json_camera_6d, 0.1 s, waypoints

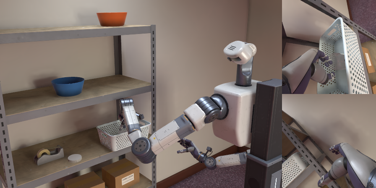R 242 325 1791, -99 -11 6, 12 -59 80, 96, tips 15 -12 123, 21 106 124, 4 106 125, -13 107 122, -28 104 102. L -113 199 1699, -42 82 39, -32 26 -91, 25, tips 15 -27 124, 23 -67 125, 6 -66 125, -10 -40 65, -21 -39 59. Base. Camera 1562, -2 -96 -27
{"right": {"position": [0.242, 0.325, 1.791], "rotation": [0.052, -0.802, -0.595, 0.118, -0.586, 0.801], "gripper": 0.096, "thumb": [0.015, -0.012, 0.123], "index": [0.021, 0.106, 0.124], "middle": [0.004, 0.106, 0.125], "ring": [-0.013, 0.107, 0.122], "little": [-0.028, 0.104, 0.102]}, "left": {"position": [-0.113, 0.199, 1.699], "rotation": [0.850, 0.504, -0.155, -0.322, 0.263, -0.909], "gripper": 0.025, "thumb": [0.015, -0.027, 0.124], "index": [0.023, -0.067, 0.125], "middle": [0.006, -0.066, 0.125], "ring": [-0.010, -0.040, 0.065], "little": [-0.021, -0.039, 0.059]}, "base": [0.000, 0.000, 0.000]}

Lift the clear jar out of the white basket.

{"right": {"position": [0.242, 0.324, 1.790], "rotation": [0.055, -0.803, -0.594, 0.108, -0.586, 0.803], "gripper": 0.096, "thumb": [0.015, -0.012, 0.123], "index": [0.021, 0.106, 0.124], "middle": [0.004, 0.106, 0.125], "ring": [-0.013, 0.107, 0.122], "little": [-0.028, 0.104, 0.102]}, "left": {"position": [-0.113, 0.219, 1.703], "rotation": [0.847, 0.509, -0.155, -0.324, 0.262, -0.909], "gripper": 0.027, "thumb": [0.015, -0.026, 0.124], "index": [0.024, -0.068, 0.125], "middle": [0.006, -0.068, 0.125], "ring": [-0.010, -0.040, 0.067], "little": [-0.021, -0.039, 0.060]}, "base": [0.001, 0.000, 0.000]}
